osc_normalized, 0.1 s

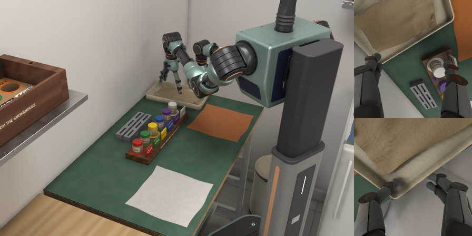R 641 -103 27, 0 1 -100, 100 -7 0, 56, tips 0 -37 145, 12 36 146, -12 36 147. L 606 105 126, 2 0 -100, -100 0 -2, 126, tips 0 75 146, 12 -74 146, -12 -74 147. Base. Camera -906 1147 1106, 69 -49 -54, -57 -82 2

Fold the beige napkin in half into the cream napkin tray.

[-0.001, 0.006, 0.000, 0.000, 0.000, 0.000, 0.12, 0.000, 0.000, 0.000, 0.000, 0.000, 0.000, 0.000, 0.000, 0.000, 0.000, 0.000, 0.000, 0.000, 0.000, 0.000, -1.00, 0.000, 0.000, 0.000, 0.000, 0.000, 0.000, 0.000, 0.000, 0.000, 0.000, 0.000, 0.000]
